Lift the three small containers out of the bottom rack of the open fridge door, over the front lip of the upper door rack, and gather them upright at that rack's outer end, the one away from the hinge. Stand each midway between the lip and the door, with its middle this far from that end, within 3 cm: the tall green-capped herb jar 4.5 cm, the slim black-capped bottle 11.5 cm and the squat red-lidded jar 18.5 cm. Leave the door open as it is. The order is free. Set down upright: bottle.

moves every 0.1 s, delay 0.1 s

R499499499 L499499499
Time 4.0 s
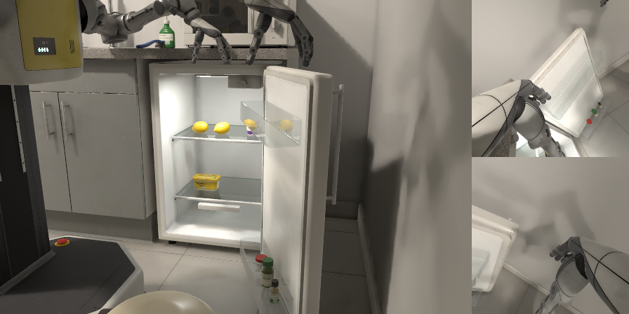C516 R522509475500600500598500478104t509490633i525612635m507613635r489613631e453464404 L475514609500600500402500522104t509510633i525388635m506387635r489387631e375485657

R499499499
Lr500511501
Lr499545493
Li501500500r499563468
Lr500553443
Lr501524450
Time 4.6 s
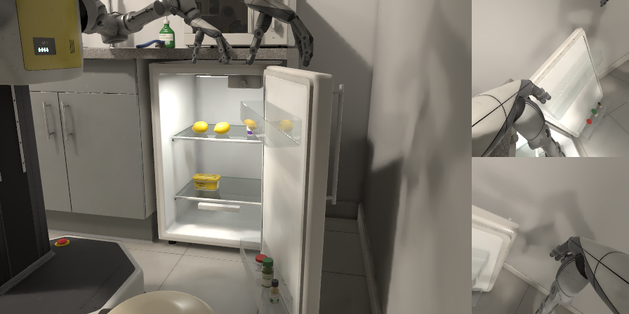C516 R522509475500600500598500478104t509490633i525612635m507613635r489613631e453464404 L475514609500600500402500522104t509510633i525388635m506387635r488432622e376485657

Lr501505473
Lr501500492
Lt500498501i500501500
R497499499 L502501498499502500500t501494501i500504501m500504500
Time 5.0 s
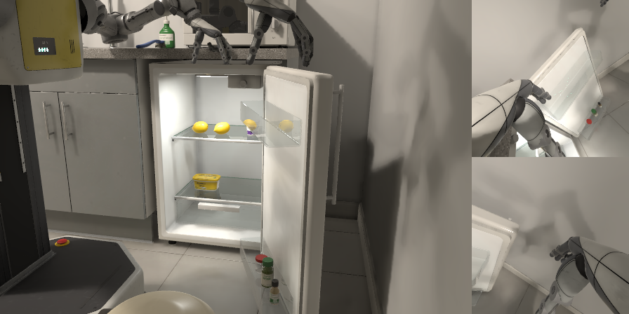C516 R522509474500600500598500478104t509490633i525612635m507613635r489613631e453464404 L475514609500600500402500522104t509510633i526388635m506387635r489457572e376485657

R495499498 L507506496498504499500t501491501i500507501m500507500
R493500496 L513511493497507499500t502490500i500510500m500510500
R491500495 L518515490495509498500t501493500i500511500m500511500
R489501494 L524517486494512498500i500509499m500511500
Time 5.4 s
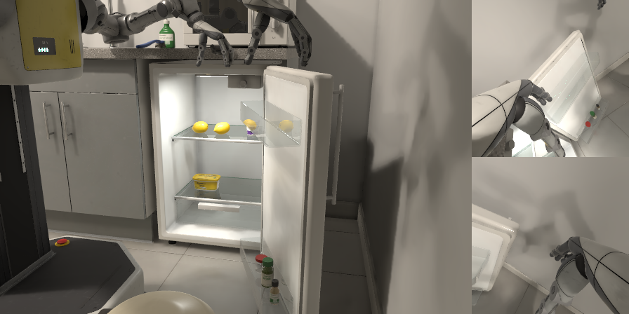C516 R521509474500600500598500478104t509490633i525612635m507613635r489613631e453464403 L478517607500600497404501527090t510501635i526396636m506394635r489457572e378485657

R486501494 L528520483493515499500t500498499i500509500m500511500
R485501492 L530520480493518499500t501494500i500510500m500511500
R485500492 L529517479494518499500t501491500i500505500m500505500
R485500493 L528512477496518499500t502490500i500505500m500505500
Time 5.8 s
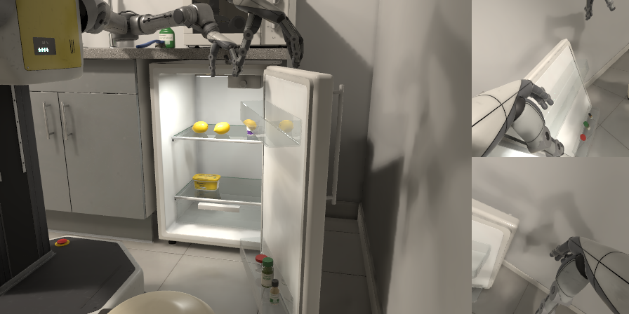C516 R516510471500600500598500478104t509490633i525612635m507613635r489613631e450464399 L490525600499599488412505547071t511496634i526408636m506409635r489457572e389482658

R485501493 L526508475497518500500t500498500
R485501492 L523502473499518501500t500487499i499510499m500510498r500500498
R485501492 L519496473501518501500t500499500i500501500m500501500r501500500
R484500493 L515490471504518501500t500498500i500499500m501500500r501500500
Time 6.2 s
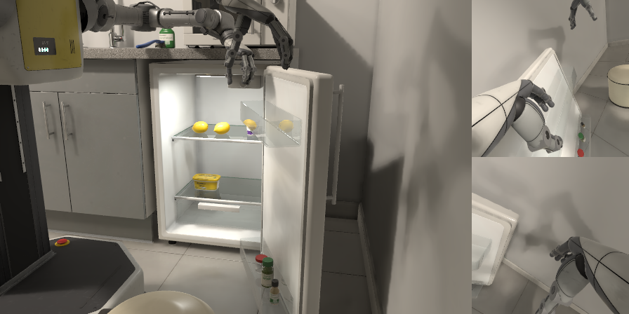C516 R510511468500600500598500478104t509490633i525612635m507613635r489613631e448464394 L501530590494599485427506568056t512487634i525415635m506415635r489457571e409474655

R484500493 L511487469507517502500m500496501r500500501
R485501493 L506484469509516503500i500498500
R485501492 L502482469511515503500
R485501492 L498481470512513502500m500499500
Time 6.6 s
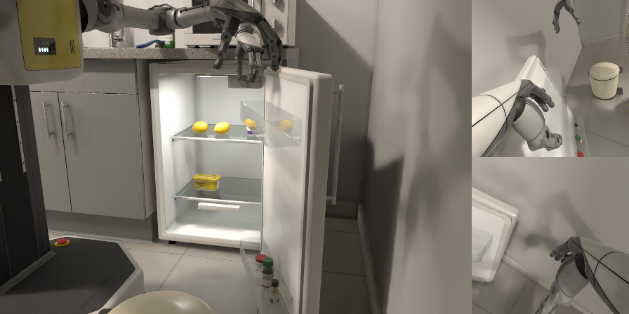C516 R504511466500600500598500478104t509490633i525612635m507613635r489613631e445464390 L506525578488599497446496584055t513485634i525414635m507414635r489457571e427479649

R484501493 L495481470513512502500
R485501493 L493483470514512501500
R485500492 L491486470514511501500
R485501492 L489491470515510501500
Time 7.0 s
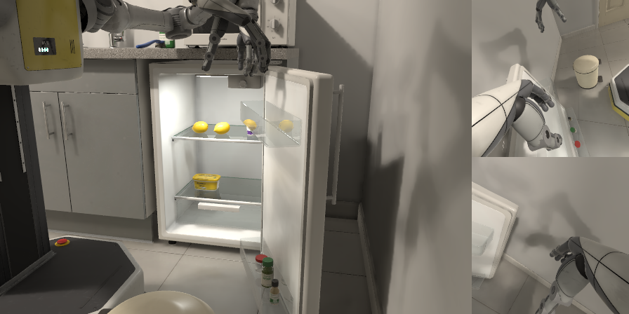C516 R498512462500600500598500478104t509490633i525612635m507613635r489613631e442464386 L505518567486597518463478590055t513485634i525413635m507413635r489457571e443481640

R485501493 L488495471515510500500
R485501493 L488502470515510499500
R485500493 L488510470515509498500
R485501493 L489522469515509498500
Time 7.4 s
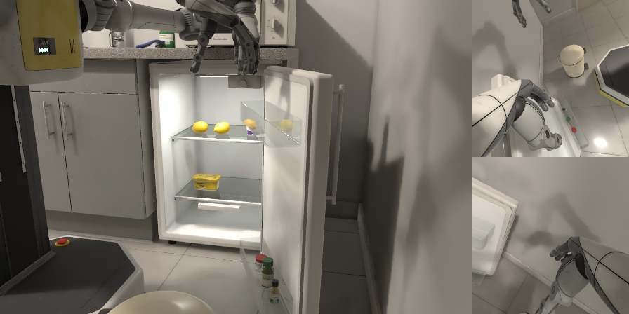C516 R492513460500600500598500478104t509490633i525612635m507613635r489613631e439464382 L501516555490591541476458588056t513485634i525413635m507413635r489457571e458482629

R485501493 L491534468514510497500e527514465
R485501492 L493545470512510496500e522516467
R484501492 L496550475509508496500e515523472
R485501493 L498553479506507496500e509530476
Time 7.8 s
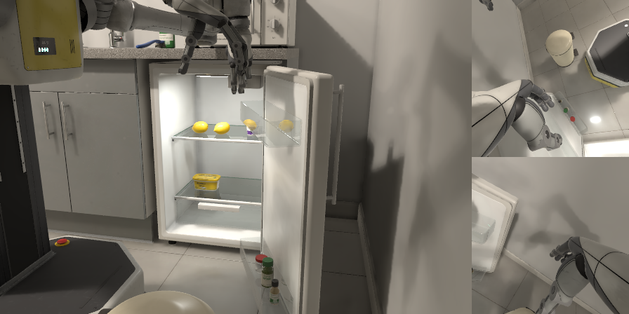C516 R486513456500600500598500478104t509490633i525612635m507613635r489613631e435464378 L498529543500580560486441579056t513485634i525413635m507413635r489457571e469488615

R485501494 L500555482503506496500
R485501494 L502556484501506496500
R485500493 L504556486501506497500
R485500493 L505556487500505497500
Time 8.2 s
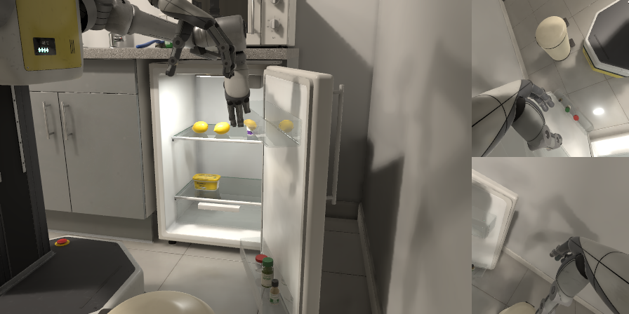C516 R480514454500600500598500478104t509490633i525612635m507613635r489613631e432463375 L499552535509576565490436576056t513485634i525413635m507413635r489457571e471500606

R485501493 L505556488499504496500
R485501493 L506556490498504496500e488537488
R485501494 L507556491498505497500e487536488
R486501494 L507554492497505497500
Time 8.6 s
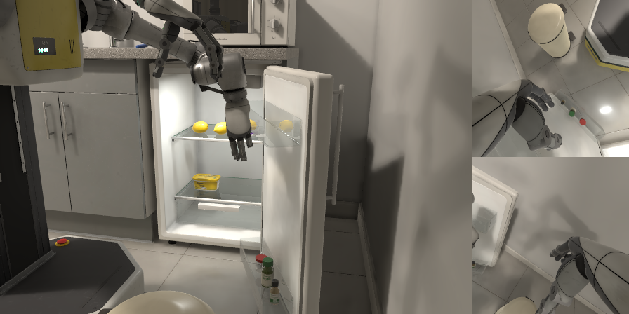C516 R474515450500600500598500478104t509490633i525612635m507613635r489613631e428463371 L502575530516575565492436576056t513485634i525413635m507413635r489457571e469514599

R487501494 L508550493497504497500
R488500495 L507544495497503497500
R490500496 L506538496497502498500
R491500497 L505531497497502498500
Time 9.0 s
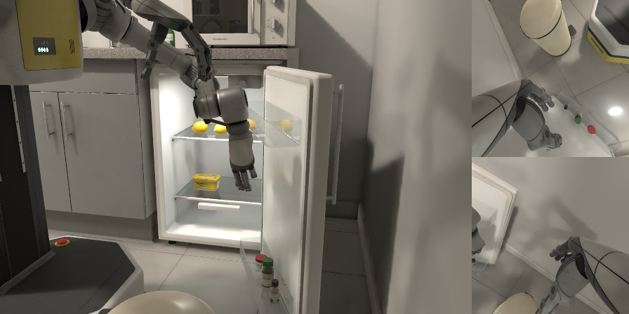C516 R469515448500600500598500478104t509490633i525612635m507613635r489613631e424463369 L505596526522575562494438578056t513485634i525413635m507413635r489457571e465525594

R493500497 L504525498498502498500
R495500498 L502517499
hold
hold
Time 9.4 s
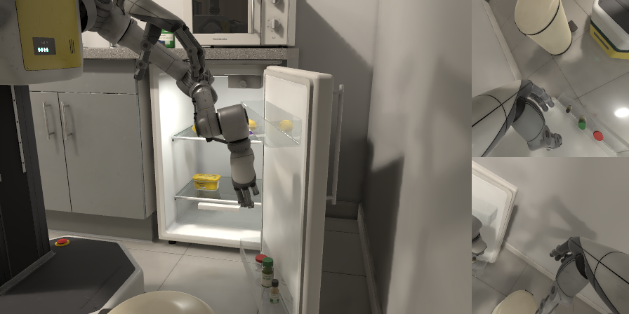C516 R466516446500600500598500478104t509490633i525612635m507613635r489613631e422462367 L507607525525576560495439579056t513485634i525413635m507413635r489457571e463530591

hold
hold
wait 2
R499498501
hold
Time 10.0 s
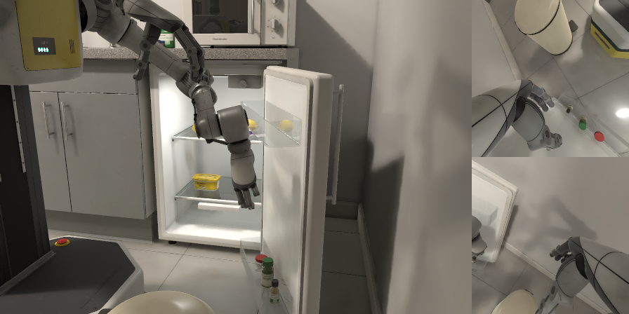C516 R466516446500600500598500478104t509490633i525612635m507613635r489613631e422462367 L507607525525576559495440580056t513485634i525413635m507413635r489457571e462530591

hold
hold
R499501500e500508499 L499500501
R498506500e500511499 L499505501e501505500
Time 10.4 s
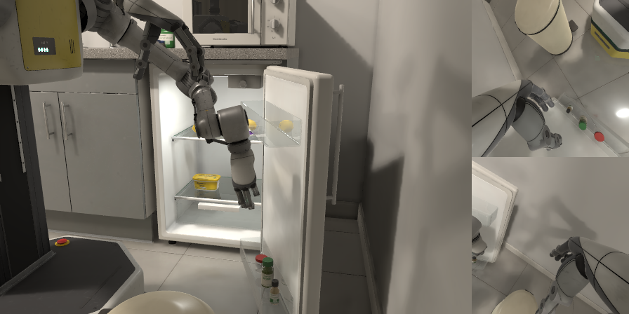C516 R466515447500600500598500478104t509490633i525612635m507613635r489613631e422462367 L507608525525576559495440580056t513485634i525413635m507413635r489457571e462530591

R499511500e500514500 L500511500e501511500
R499516500e500518500 L500517500e501518499
R499521501e500523500 L500521500e500522499
R499527501e500526500 L499526500e499525498
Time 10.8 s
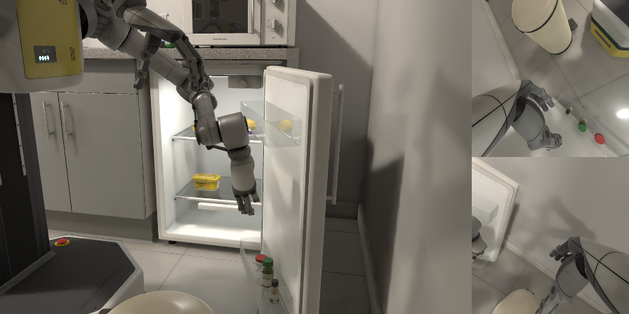C516 R466521447500600500598500478104t509490633i525612635m507613635r489613631e422468367 L507614525525576559495440580056t513485634i525413635m507413635r489457571e463535592

R499527500e500526500 L499527500e499525498
R499524500e500525500 L499524500e499524499
R499521500e500523500 L499521500e500522499
R499520501e500522500 L499520500e500521499
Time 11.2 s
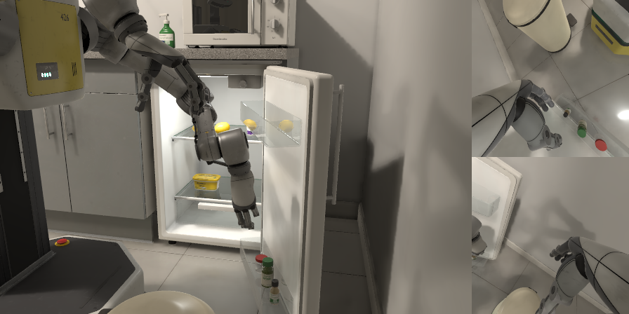C516 R466533447500600500598500478104t509490633i525612635m507613635r489613631e422478367 L507624525525576559494440580056t513485634i525413635m507413635r489457571e462545591

R499521501e500523500 L500521500e500522499
R499521501e500523500 L500521500e500522499
R500521500e500523500 L499521500e500522500
R499521500e500523500 L499520500e500522500
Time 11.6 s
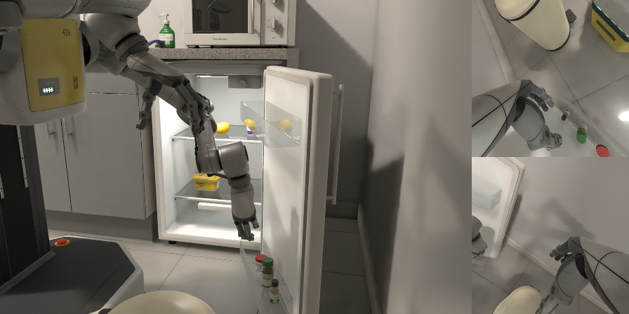C516 R466542447500600500598500478104t509490633i525612635m507613635r489613631e422488367 L507634525525576559495440580056t513485634i525413635m507413635r489457571e462554591

R499520500e500522500 L500520500e500522500
R499520500e500522500 L500520500e500522500
R500522500e500524500 L499522500e500522499
R499521501e500523500 L499520500e500521500
